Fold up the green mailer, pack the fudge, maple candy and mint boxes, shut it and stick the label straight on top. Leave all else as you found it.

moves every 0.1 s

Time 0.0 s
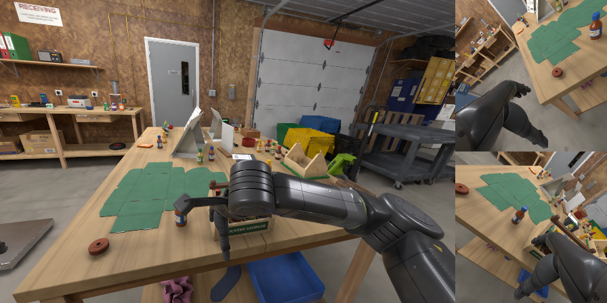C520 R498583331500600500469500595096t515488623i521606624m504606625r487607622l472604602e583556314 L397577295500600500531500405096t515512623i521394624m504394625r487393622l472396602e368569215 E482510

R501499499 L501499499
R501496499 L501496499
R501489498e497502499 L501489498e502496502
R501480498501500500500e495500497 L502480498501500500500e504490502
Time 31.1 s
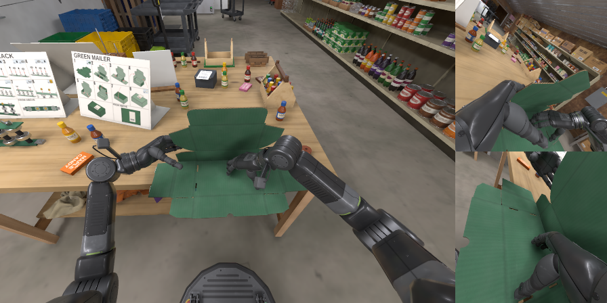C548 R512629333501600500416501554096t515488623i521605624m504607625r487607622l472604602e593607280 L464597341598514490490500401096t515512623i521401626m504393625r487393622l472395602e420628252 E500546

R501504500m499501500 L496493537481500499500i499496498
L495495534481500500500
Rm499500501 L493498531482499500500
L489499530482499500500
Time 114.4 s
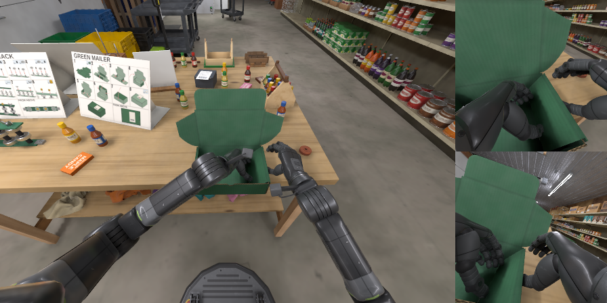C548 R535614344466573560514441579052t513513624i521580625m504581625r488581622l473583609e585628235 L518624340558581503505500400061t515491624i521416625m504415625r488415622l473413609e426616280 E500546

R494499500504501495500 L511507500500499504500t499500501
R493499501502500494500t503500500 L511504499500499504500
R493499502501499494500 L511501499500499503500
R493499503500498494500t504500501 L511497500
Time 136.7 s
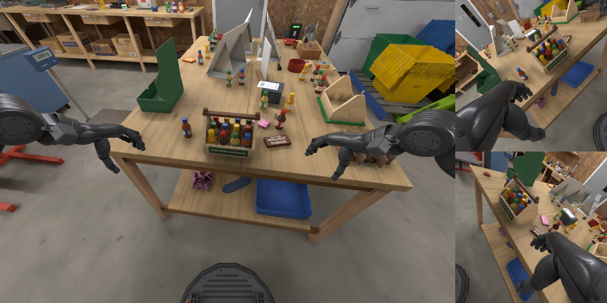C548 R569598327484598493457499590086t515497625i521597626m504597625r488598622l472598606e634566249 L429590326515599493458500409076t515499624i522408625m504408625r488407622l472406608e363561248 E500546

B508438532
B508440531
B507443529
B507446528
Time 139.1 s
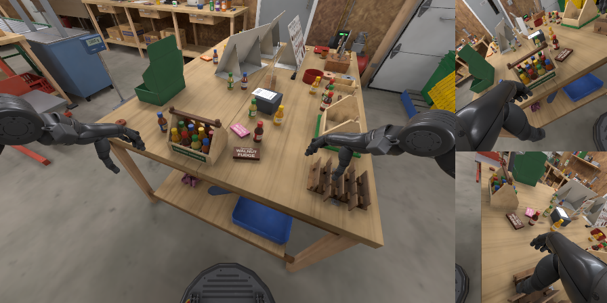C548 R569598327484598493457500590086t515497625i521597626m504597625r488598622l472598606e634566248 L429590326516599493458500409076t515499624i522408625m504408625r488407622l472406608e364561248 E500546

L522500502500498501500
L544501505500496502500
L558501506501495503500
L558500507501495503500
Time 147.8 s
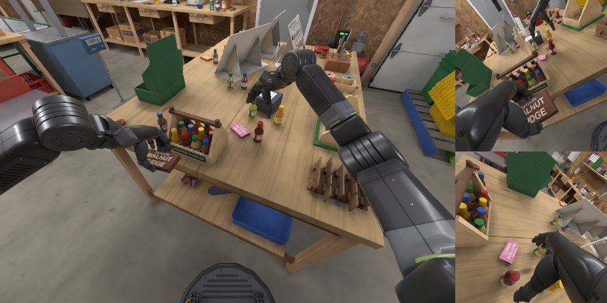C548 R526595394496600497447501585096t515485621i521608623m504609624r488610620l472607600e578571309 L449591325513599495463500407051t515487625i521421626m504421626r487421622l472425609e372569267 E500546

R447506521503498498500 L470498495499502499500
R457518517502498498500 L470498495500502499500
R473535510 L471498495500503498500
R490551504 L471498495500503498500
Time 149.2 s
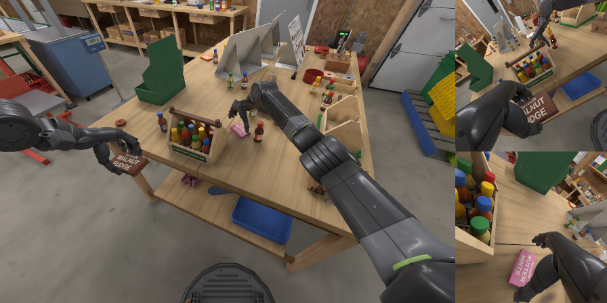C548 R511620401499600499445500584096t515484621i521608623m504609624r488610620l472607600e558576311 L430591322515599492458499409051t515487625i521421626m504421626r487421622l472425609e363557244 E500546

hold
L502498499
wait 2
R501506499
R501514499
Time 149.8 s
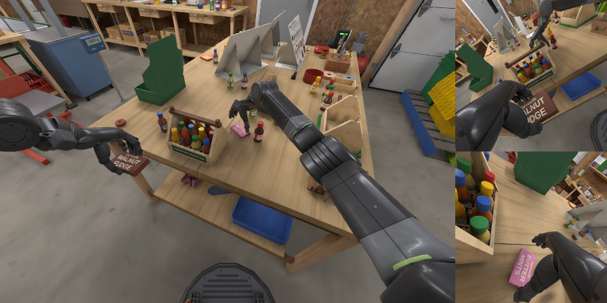C548 R511620401499600499445500584096t515485621i521608623m504609624r488610620l472607600e558576311 L430591322515599492458499409051t515487625i521421626m504421626r487421622l472425609e363558245 E500546

R501519499
R501518499
R501518499
R501516499
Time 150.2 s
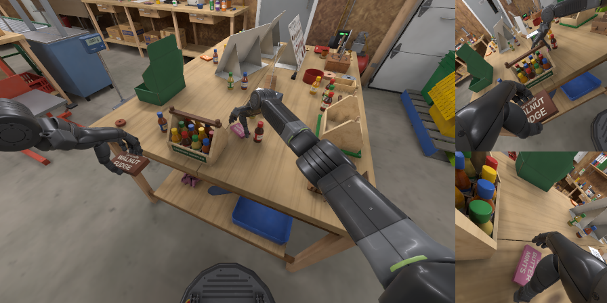C548 R511628401499600499445501584096t515485621i521608623m504609624r488610620l472607600e556578310 L430591322515599492458499409051t515487625i521421626m504421626r487421622l472425609e363558245 E500546

R501510499501500500500
hold
hold
hold
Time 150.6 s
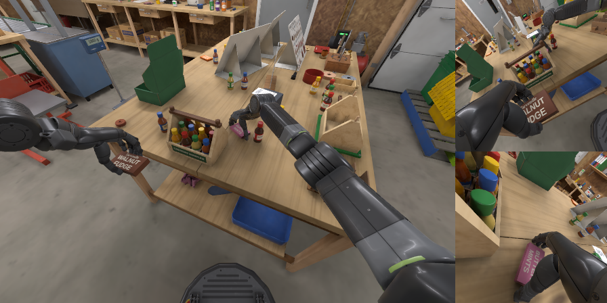C548 R511631401499600500445500584096t515485621i521608623m504609624r488610620l472607600e555580310 L430591323515599492458499409051t515487625i521421626m504421626r487421622l472425609e363558245 E500546

hold
hold
R501500499
Rm500501500
Lt501482497m500506499r500502500
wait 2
Rt500505502i500495502m500494501r500495502l500496503
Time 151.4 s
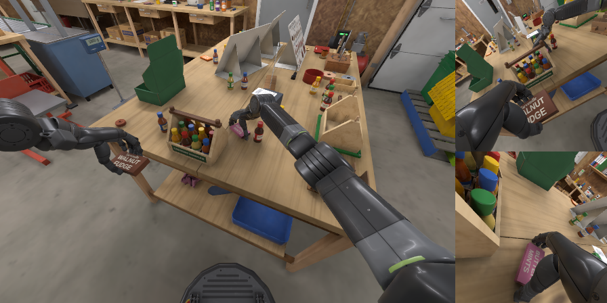C548 R511631401499600500445499584096t515485621i521608623m504609624r488610620l472607600e555580310 L430591323515599492458499409051t515487625i521421626m503421626r487420622l472425609e363558245 E500546

Rt500510503i500489502m500489501r500489502l500492506
Rt500511503i500489502m500488501r500489501l500492505
Ri500492501r500489500l500493504
Ri500493500m500490501r500490500l500495502
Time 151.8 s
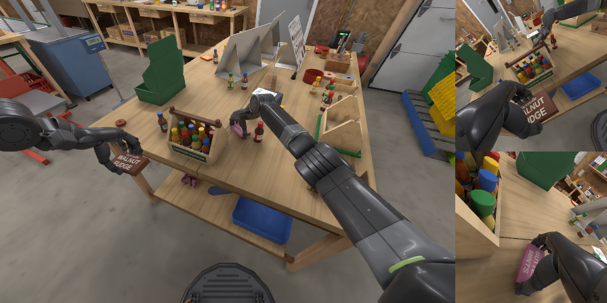C548 R511631401499600500445499584090t515494624i521597625m504601624r487597622l472597606e555580310 L430591323515599492458499409051t515487625i521421626m503421626r487420622l472425609e363558245 E500546

Rt500491498i500498500m500493501r500501500l500495502
Rm500493501l500497501
R502501498m500494500l500497501
hold
Rm500494501
Rt500505502i500497501m500498501
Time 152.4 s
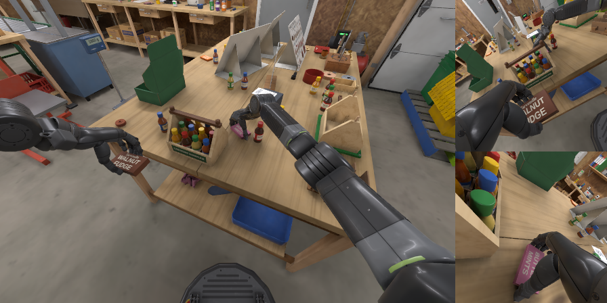C548 R511631401498600500445499584095t515485622i521595625m504595624r488599622l472592608e556580310 L430591323515599492458499409051t515487625i521421626m503421626r487420622l472425609e363558245 E500546

Rt500512503i500493501m500496501r500499500
Rt500518504i500490501m500495500r500498500
Rt500518504i500490501m500494501l500499501
Rt500518504i499488500m500491500r500498500l500498501
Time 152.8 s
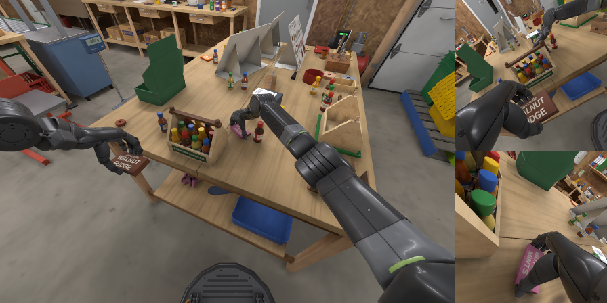C548 R511631401499600500445499584088t515491624i521593626m504595625r488597622l472591608e556580310 L430591323515599492458499409051t515487625i521421626m503421626r487420622l472425609e363558245 E500546

Rr500498500l500497501
Rt500515503i499487500r500498500
Rt500516503r500497500
R502501498
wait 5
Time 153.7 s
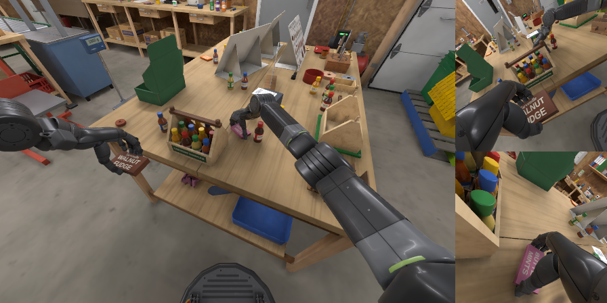C548 R511631401499600500445499584087t515491624i521593625m504594625r487595621l472588609e556580310 L430591323515599492458499409051t515487625i521421626m503421626r487420622l472425609e363558245 E500546

R502489498e504493502
R502477498e508490504
R501465499
R500461498
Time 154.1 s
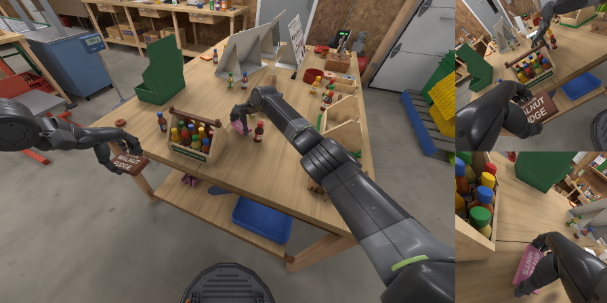C548 R512622401499600499445500584087t515491624i521592625m504593625r488595621l472588609e558577311 L430591322515599492458499409051t515487625i521421626m503421626r487420622l472425609e363558245 E500546

R500450499
R502444498
R510444494
R521451489499500501500
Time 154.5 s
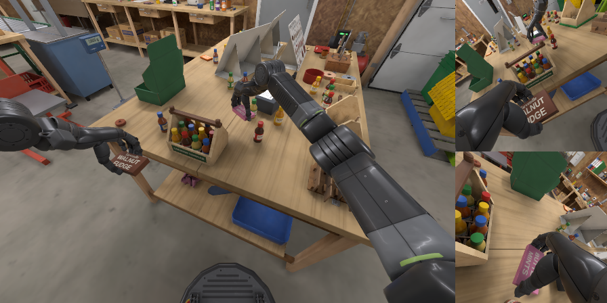C548 R514601400499600500445500584087t515491624i521592625m504593625r488595621l472588609e562569312 L430591322515599492458499409051t515487625i521421626m503421626r487420622l472425609e363557245 E500546

R536467481499501502500
R548483475499502502500
R555494471498502502500e555514481
R555495469498502502500e554511478
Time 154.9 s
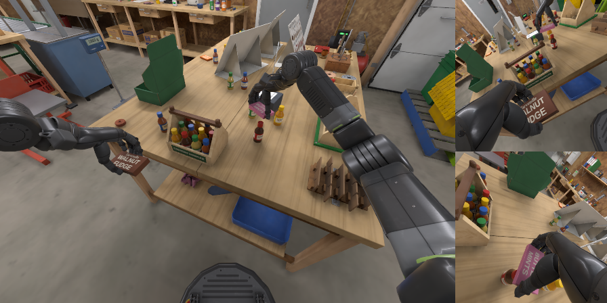C548 R532594390496600499447499585087t515491624i521592625m504593625r487594621l472588609e580572308 L430591322515599492458499409051t515487625i521421626m503421626r487420622l472425609e363558245 E500546

R551496465498502502500t499516503i500489501m500494500r500498500 Lt499482497m500507498
R546498459498502502500
R537498452498502503500
R530499446498502503500
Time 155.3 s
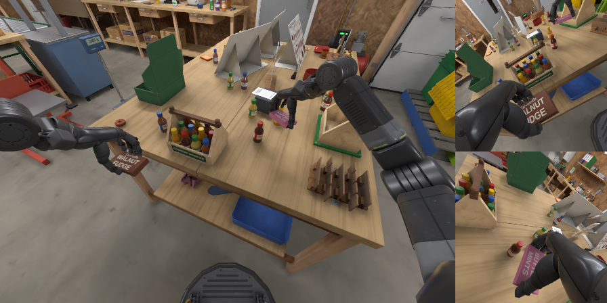C548 R548593374493600497450499587087t515490624i521592626m504593625r487594621l472588609e600577297 L430591322515599492458499409051t514487624i521421626m503421625r487420622l472425609e363557245 E500546

R526500443497502503500
R525500443497503503500
R524501442497503503500
R524500442498502503500
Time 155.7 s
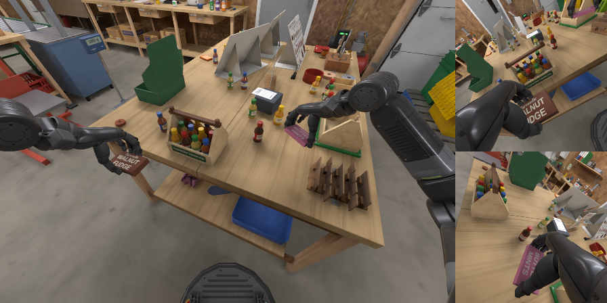C548 R558593352489599495454499589087t515490624i521592626m504593625r487594621l472588609e616580280 L430591323515599492458499409051t514487624i521421626m503421625r487420622l472425609e363558245 E500546

R524500442498502503500
R524500442498502503500
R524500444497503503500e535463436 Lt501481498
R522500447e532446432
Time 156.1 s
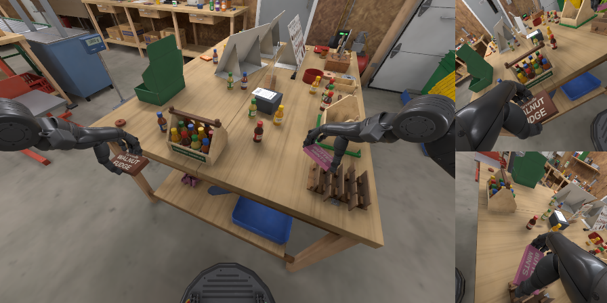C548 R567593329486599494457500590087t515490624i521592626m504593625r487594621l472588609e631572257 L430591323515599492458499409051t514487625i521421626m503421625r487421622l472425609e363558245 E500546

R514499465498501502500e519455453
R505500485e507480479
hold
R500500502
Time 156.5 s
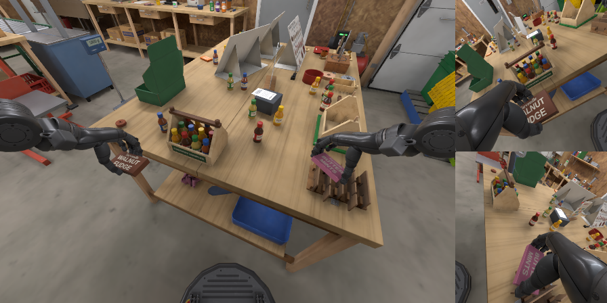C548 R569594323484598493457500590087t515490624i521592626m504593625r487594621l472588609e636561245 L430591323515599492458499409051t514487625i521421626m503421625r487421622l472425609e363558245 E500546

hold
hold
hold
R499499500
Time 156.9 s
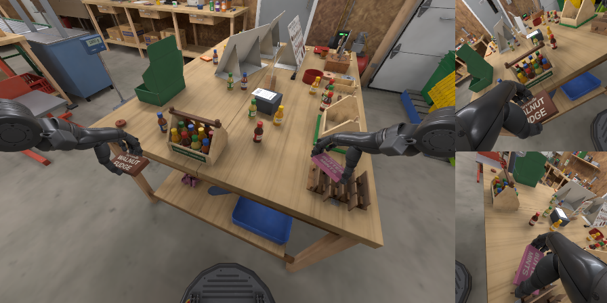C548 R569594323484598492457500590087t515490624i521592626m504593625r487594621l472588609e636561245 L430591323515599492458499409051t514487625i521421626m503421625r487421622l472425609e363558245 E500546

L500499500
hold
hold
Lt502481497
B500503499
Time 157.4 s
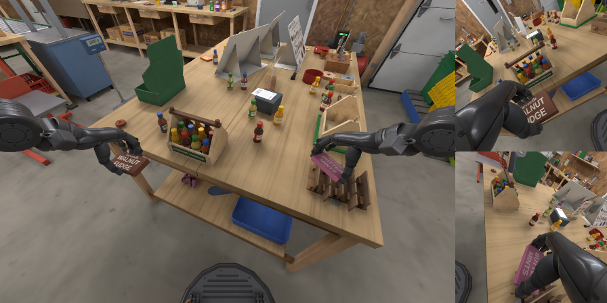C548 R569594323484598492457500590087t515490624i521592626m504593625r487594621l472588609e636562245 L430591323515599492458499409051t515487625i521421626m503421625r487421622l472425609e363558245 E500546

B499507497
B499511494
B499514492
B499518491
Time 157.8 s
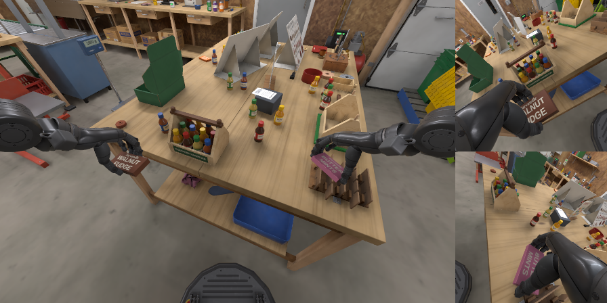C548 R569594323484598492457500590087t515490624i521592626m504593625r487594621l472588609e636562246 L430591323515599492458499409051t516487625i521421626m503421625r487421622l472425609e363558245 E500546

B498522489
B497526487
B497530485
Lt500482497 B497533483
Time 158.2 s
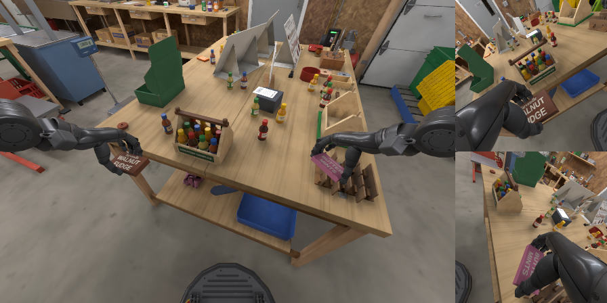C548 R569594323484598492457500590087t515490624i521592626m504593625r487594621l472588609e637562246 L430591323515599492458499409051t515487625i521421626m503421625r487421622l472425609e364558245 E500546

B497536481
Rt500515503i500489500r499497501 L498500500500500499500 B497539480
L500499500 B497544478
B497547476
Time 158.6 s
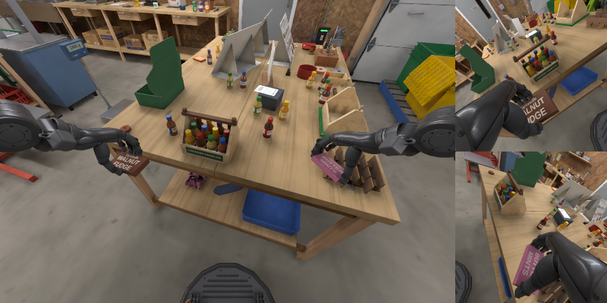C548 R569594323484598492457500590087t515490624i521591625m504592625r487593622l472588609e637561247 L430591323516598492458500409051t515487624i521421626m503421625r487421622l472425609e364557244 E500546

Rr500499500 B496549475
B496552473
B496554472
B496557471
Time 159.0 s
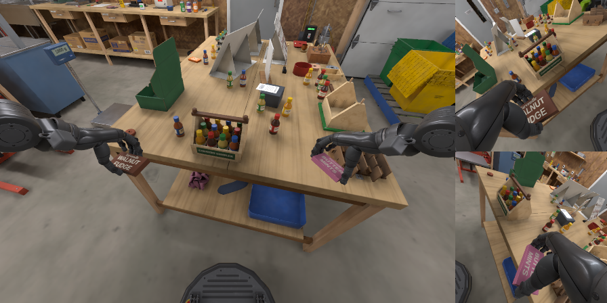C548 R569594323484598493457500590087t515490624i521591625m504592625r487594622l472588609e638562247 L430591323516598492458500409051t515487624i521421626m503421625r487421622l472425609e365557244 E500546

L499500501 B496559470
B496563468
R498499501 L498500501 B496564467
Lt499482497 B495567466
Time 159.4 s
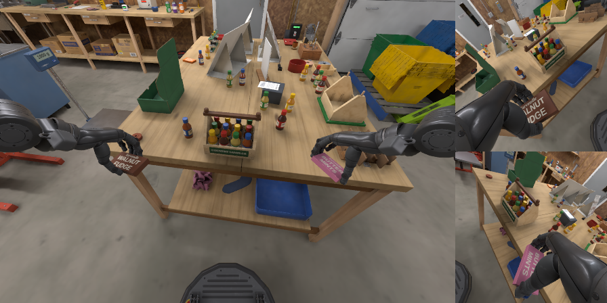C548 R569594323484598493457500590087t515490624i521591625m504592625r487594622l472588609e639562247 L430591323516598492458500409051t515487624i521421626m503421625r487421622l472425609e366557244 E500546

B495569465
B495570464
B496572463
B496572463
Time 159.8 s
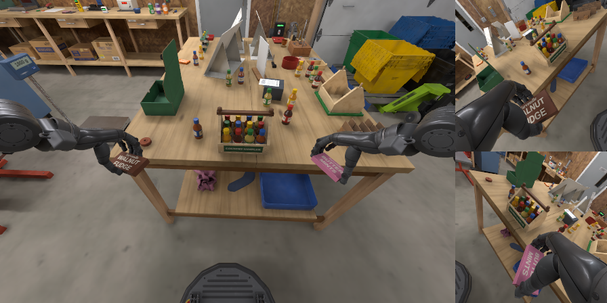C548 R569594323484598493457500590087t515490624i521591625m504592625r487594622l472588609e639562248 L430591323516598492458500409051t514487624i521421626m503421625r487421622l472425609e366557244 E500546

B495574462
B495574462
B495575462
B495576461
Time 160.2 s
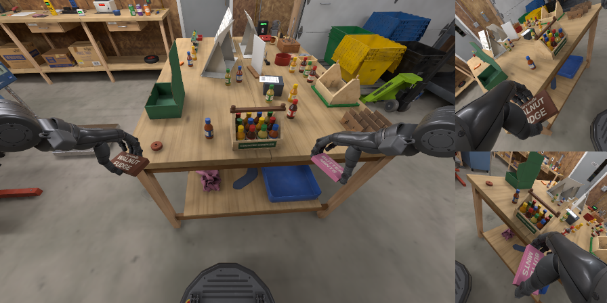C548 R569594323484598493457500590087t515490624i521591625m504592625r487594622l472588609e639562248 L430591323516598492458500409051t514487624i521421626m503421625r487421622l472425609e366557244 E500546

B495575461
B496575462
B496576462
B495576461
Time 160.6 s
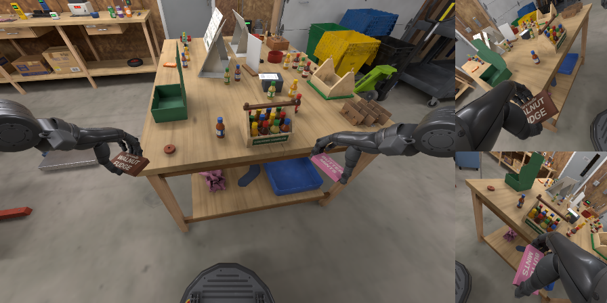C548 R569594323484598493457500590087t515490624i521591625m504592625r487594622l472588609e639562248 L430591323516598492458500409051t514487624i521421626m503421625r487421622l472425609e366557244 E500546

B495576461
B495575462
B495574462
B495572463
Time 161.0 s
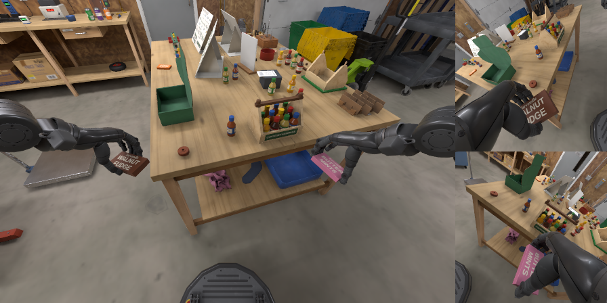C548 R569594323484598493457500590087t515490624i521591625m504592625r487594622l472588609e639562248 L430591323516598492458500409051t514487624i521421626m503421625r487421622l472425609e367557244 E500546

B496571463
B496571464
B496569465
B495567466
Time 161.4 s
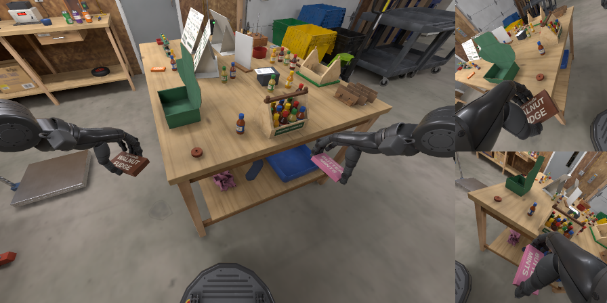C548 R569594323484598493457500590087t515490624i521591625m504592625r487594622l472588609e639562247 L430591323516598492458500409051t514487624i521421626m503421625r487421622l472425609e366557244 E500546

B495564467
B496563468
B496560470
B496557471
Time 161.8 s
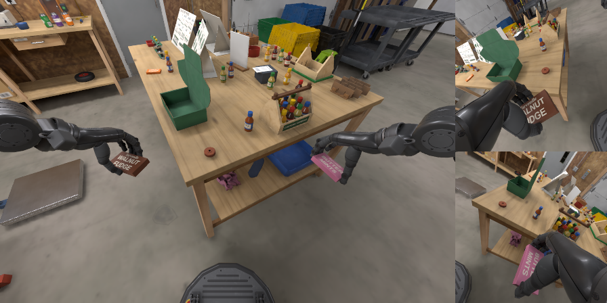C548 R569594323484598493457500590087t515490624i521591625m504592625r487594622l472588609e639562247 L430591323516598492458500409051t514487624i521421626m503421625r487421622l472425609e366557244 E500546

B496555471
B496552473
Lt501481498 B496549475
B497546477
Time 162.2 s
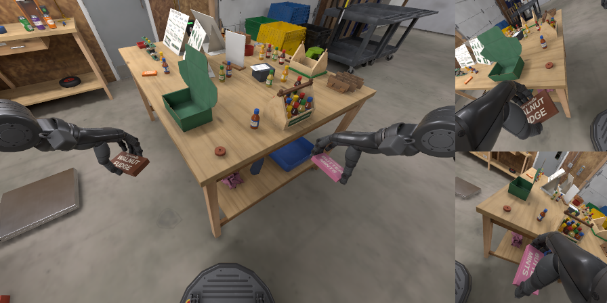C548 R569594323484598493457500590087t515490624i521591625m504592625r487594622l472588609e638562247 L430591323516598492458500409051t515487624i521421626m503421625r487421622l472425609e365557244 E500546

B497543478
B497540480
B497537481
B497533483
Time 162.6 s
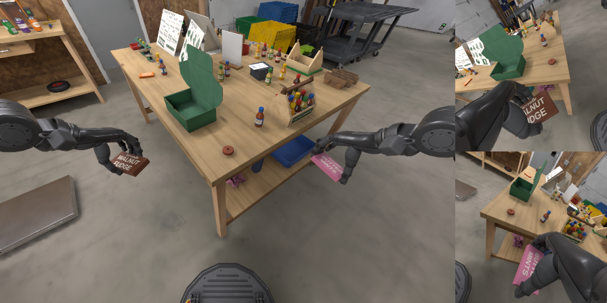C548 R569594323484598493457500590087t515490624i521591625m504592625r487594622l472588609e638562246 L430591323516598492458500409051t515487625i521421626m503421625r487421622l472425609e365557244 E500546

B497529485
B498526487
B498522488
B498518490
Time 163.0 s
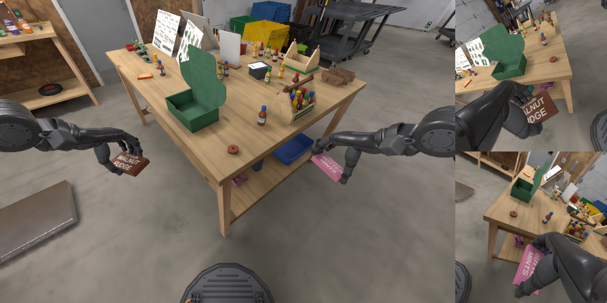C548 R569594323484598492457500590087t515490624i521591625m504592625r487594622l472588609e637562246 L430591323516598492458500409051t515487625i521421626m503421625r487421622l472425609e364557245 E500546

B499515492
B499511495
B499507497
B500504498
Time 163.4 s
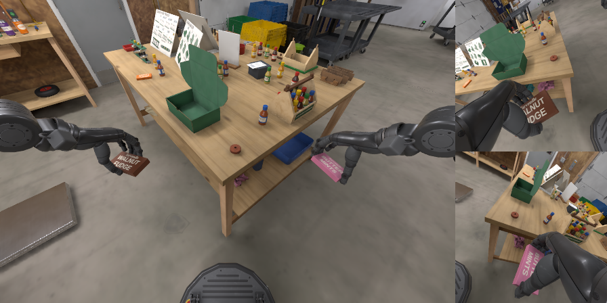C548 R569594323484598492457500590087t515490624i521591625m504592625r487594622l472588609e636562245 L430591323516598492458500409051t515487625i521421626m503421625r487421622l472425609e363557245 E500546

B501503498
B502506496
Ri500489501r501499500 B503512492
B505519487
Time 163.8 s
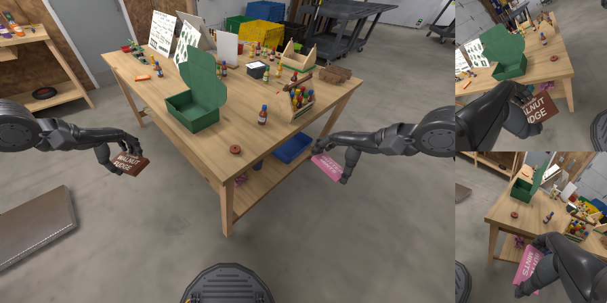C548 R569594323484598493457500590087t515490624i521591626m504592625r487594622l472588609e635562246 L429591323515599492458500409051t515487625i521421626m503421625r487421622l472425609e362557244 E500546

B507525483
B509531480
B510536477
B512541473
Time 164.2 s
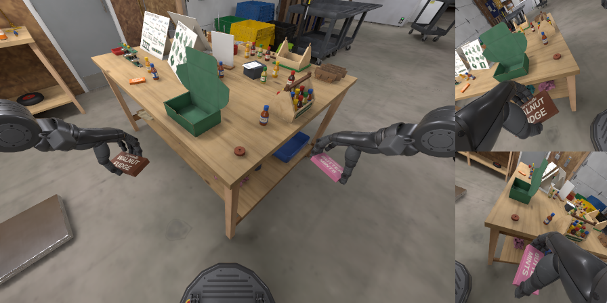C548 R569594323484598493457500590087t515490624i521591626m504592625r488594622l472588609e637562246 L429591323516598492458500409051t515487625i521421626m503421625r487421622l472425609e364557243 E500546

B513545470
B515550466
B516554464
B517557462
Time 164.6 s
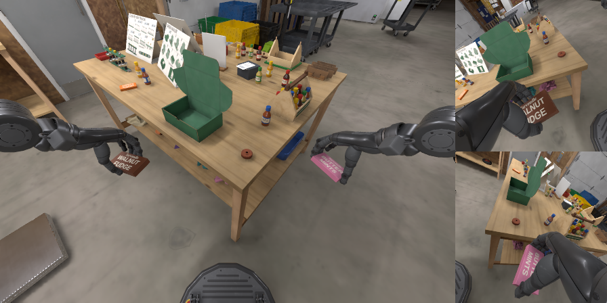C548 R569594323484598493457500590087t515490624i521591626m504592625r488594622l472588609e638562247 L430591323516598492458500409051t515487625i521421626m503421625r487421622l472425609e365557243 E500546

B518561459
B519564457
B521567455
B521568454
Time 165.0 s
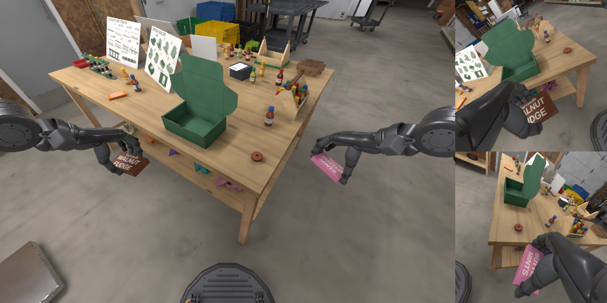C548 R569594323484598493457500590087t515490624i521591626m504592625r488594622l472588609e639562247 L430591323516598493458500409051t515487625i521421626m503421625r487421622l472425609e366557242 E500546

B522571453
Rt501515503 B522571453
B523573451
B522573451
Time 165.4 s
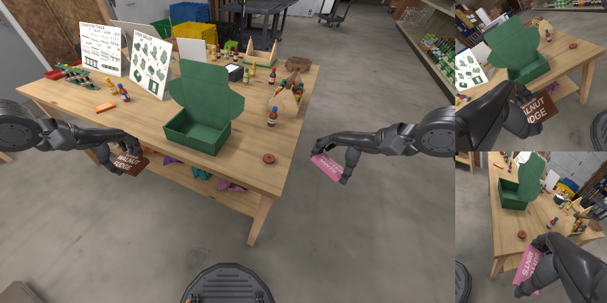C548 R569594323484598493457500590087t515490624i521591626m504592625r488594622l472588609e639562247 L430591323516598492458500409051t515487625i521421626m503421625r487421622l472425609e366557242 E500546

B522572452
B522571453
B522569454
B521568454
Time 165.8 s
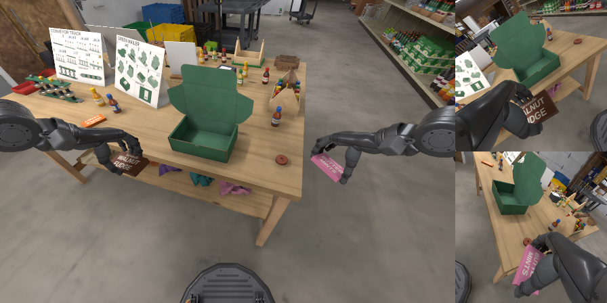C548 R569594323484598493457500590087t515490624i521591626m504592625r488594622l472588609e639562247 L430591323516598492458500409051t515487625i521421626m503421625r487421622l472425609e366557242 E500546

B521566455
B519564457
B518561459
B517557462
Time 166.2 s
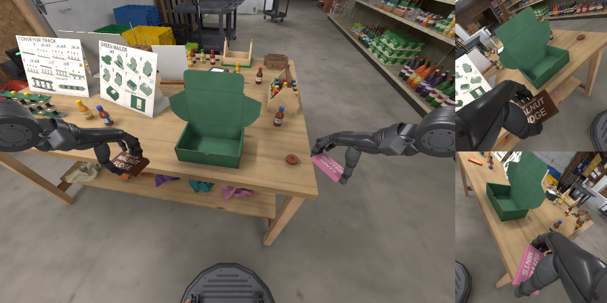C548 R569594323484599493457500590087t515490624i521591626m504592625r488594622l472588609e639562246 L430591323516598492458500409051t515487625i521421626m503421625r487421622l472425609e366557243 E500546

B516553465
B515550467
B513545470
B511540474
